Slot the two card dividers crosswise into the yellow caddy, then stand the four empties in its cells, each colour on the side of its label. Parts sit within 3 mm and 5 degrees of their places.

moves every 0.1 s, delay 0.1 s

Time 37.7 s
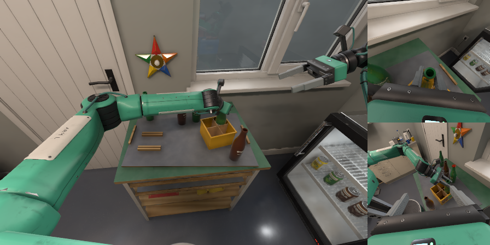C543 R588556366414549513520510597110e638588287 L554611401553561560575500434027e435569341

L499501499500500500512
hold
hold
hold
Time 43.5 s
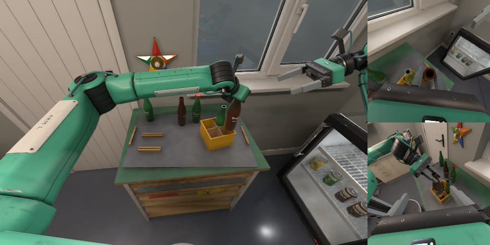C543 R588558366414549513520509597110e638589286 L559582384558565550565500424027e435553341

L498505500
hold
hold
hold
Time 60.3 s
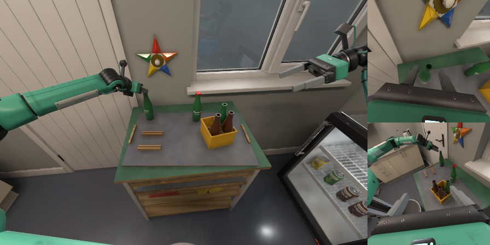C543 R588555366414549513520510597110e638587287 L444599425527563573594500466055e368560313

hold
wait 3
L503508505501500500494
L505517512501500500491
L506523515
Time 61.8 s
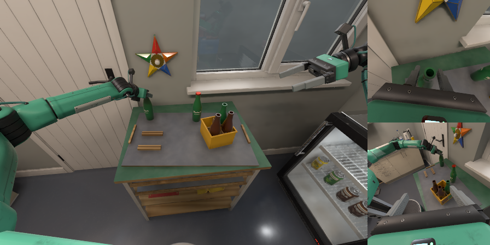C543 R588555366414549513520510597110e638587287 L447612434527562573594500465038e376566319

L500499499500500500462
hold
hold
hold
L501487498
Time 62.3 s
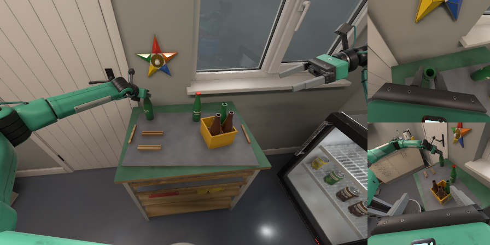C543 R588555366414549513520510597110e638587287 L447612434527563573594500465027e376566319

L505475497
L517466492500503500500e503484503
L529463486500505500500e507482507
L538466483501506500500
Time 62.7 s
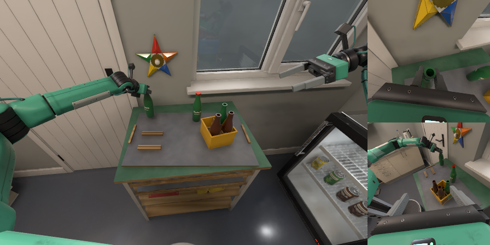C543 R588555366414549513520510597110e638587287 L451604433528563572593500464027e376562320

L543474482501507500500
L545478481500508499500
L546482479500508499500
L545484480500508500500e518493512
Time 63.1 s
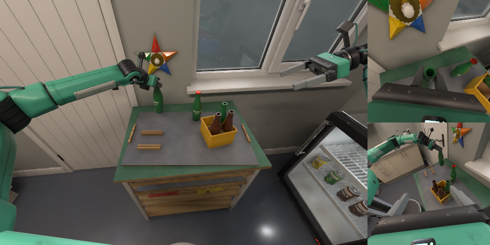C543 R588554366414549513520510597110e638586287 L469590425536563569589500454027e380556323

L547484479500508500500e522491514
L547486479500508500500e522493513
L547488479501508500500e523497513
L547488479501508500500e525496513
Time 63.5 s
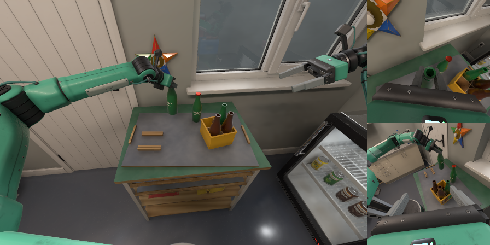C543 R588555366414549513520509597110e638587287 L490586417544563564583500444027e388554328

L547489478500508499500e527494513
L546489479500508499500
L546489479500508500500
L546492479500508500500
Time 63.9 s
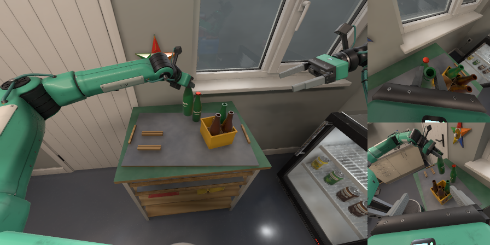C543 R588555366414549513520510597110e638587287 L512581408552562559575499434027e399551333

L547493479500508500500e531497510
L543497480500507500500e531497509
L536501483500506500500e526502507
L521505489500504499500e518505505
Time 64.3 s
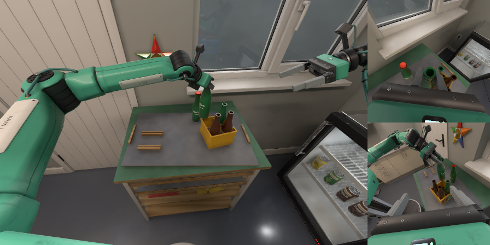C543 R588555366414549513520510597110e638587287 L532579399558563552567500426027e412549338

L508507494500502499500
L501505497
hold
hold
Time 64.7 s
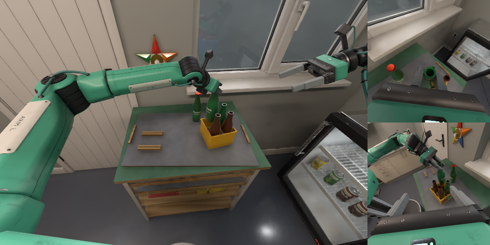C543 R588555366414549513520510597110e638587287 L539582396560563549564499423027e417552339

hold
hold
L498498499
L496498499
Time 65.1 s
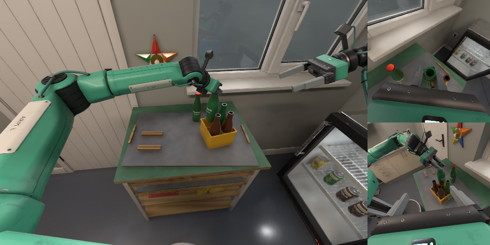C543 R588555366414548513520510597110e638587287 L539582396560563549564499423027e416552339

hold
hold
hold
L499504499
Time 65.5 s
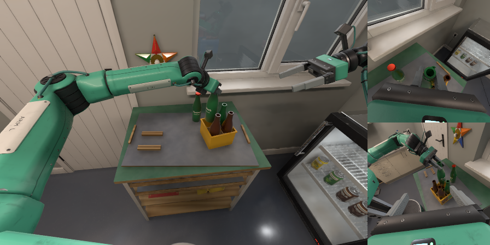C543 R588555366414549513520510597110e638587287 L538582396560563549564499423027e416552339

L498510499
L497517499
L498522499
L499529499
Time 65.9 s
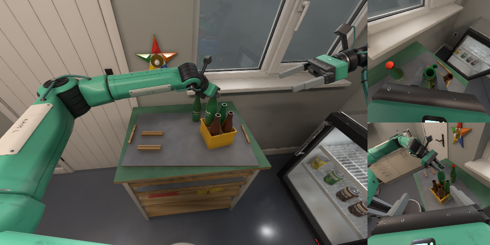C543 R588555366414549513520510597110e638587287 L538589397560563550564499423027e416555339

L499535498e502519500
L498534498e502517500
L498530498
L499521499
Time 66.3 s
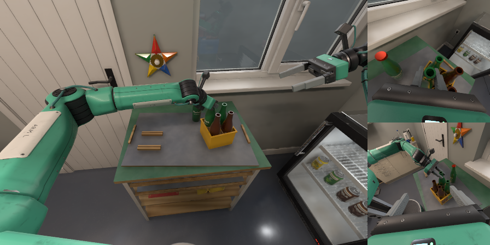C543 R588554366414549513520510597110e638587287 L538605396560562550564499423027e416564339

L499512498
L498504498
hold
hold
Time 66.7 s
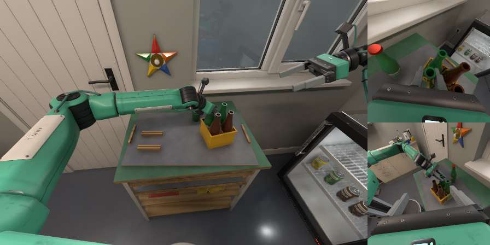C543 R588554366414549513520510597110e638587287 L538608396560563549564499423027e416566339

L499501499
L499503498
L499503498
L499501499501500500512
hold
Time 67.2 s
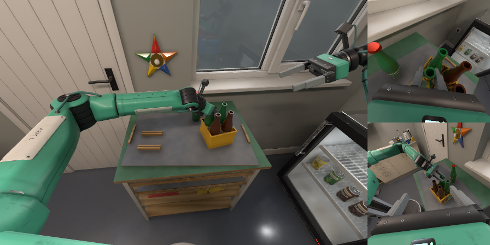C543 R588554366414549513520510597110e638587287 L538610396560562550564499423027e416567339

hold
hold
hold
hold
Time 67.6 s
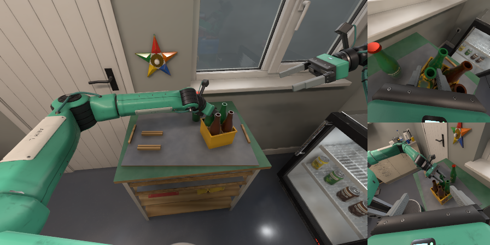C543 R588554366414549513520510597110e638587287 L538610396560562550564500423039e416567339

hold
L496488496
L492475494500500500506
L488463490e489477499
L484457485500500500516
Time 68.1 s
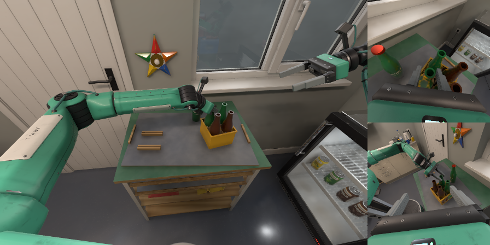C543 R588554366414548513520510597110e638587287 L536603395560562550564500423045e413562338

L477457480
L472462477500500500515
L472467477
L476472480499501500504
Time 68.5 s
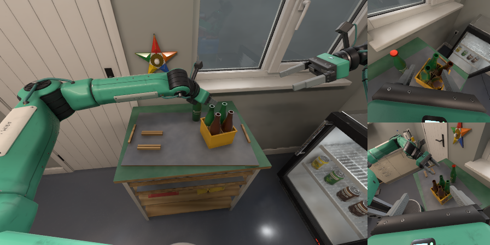C543 R588554366414548513520510597110e638587287 L527587388560562550564500423075e403554336

L482480485e483486492
L489487490500500500500e490490495
L495495495e498499499
Le499503500
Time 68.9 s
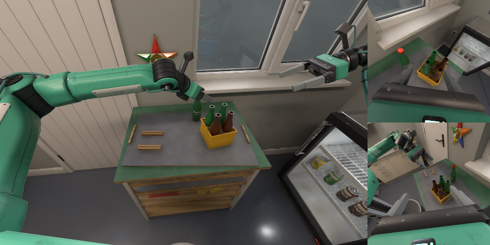C543 R588555366414548513520509597110e638587287 L519578381560562550564500423079e395549332

L499499499
hold
hold
hold
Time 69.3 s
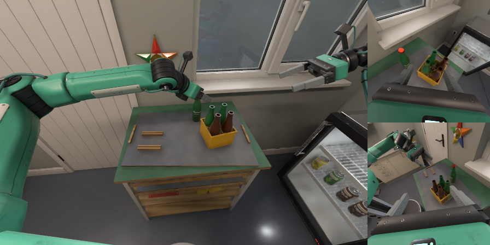C543 R588555366414549513520510597110e638587287 L519578381560562550564500423079e395550332

hold
hold
hold
hold
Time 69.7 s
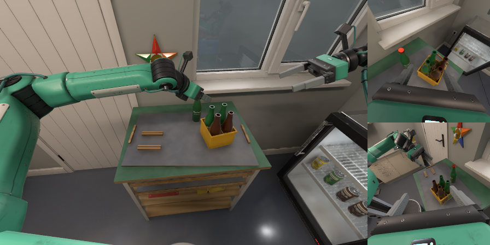C543 R588555366414549513520510597110e638587287 L519578381560562550564500423079e395550332

hold
hold
hold
hold
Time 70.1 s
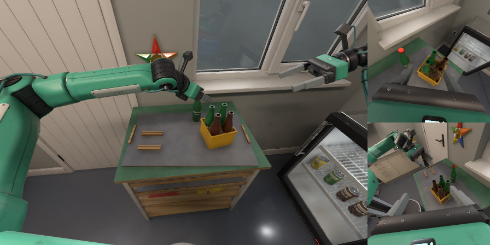C543 R588555366414549513520510597110e638587287 L519578381560562550564500423079e395550332

done
